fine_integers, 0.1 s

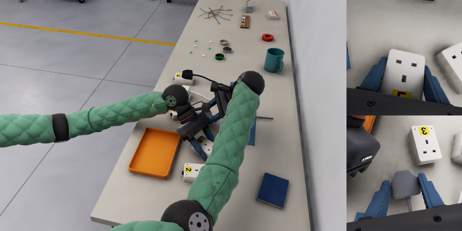R 950 115 905, -36 48 -80, 34 87 37, 46. L 870 -4 872, 22 -70 -68, -96 -29 0, 54. Camera 401 -530 1613, 40 65 -65, 85 -52 1
94970,11457,90481,-3498,-25924,-6252,4584,86998,-425,87220,20209,-14918,8806,5449

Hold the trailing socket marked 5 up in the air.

94910,11411,92889,-3572,-25912,-6205,3633,86918,7,89398,20246,-14879,8819,4459
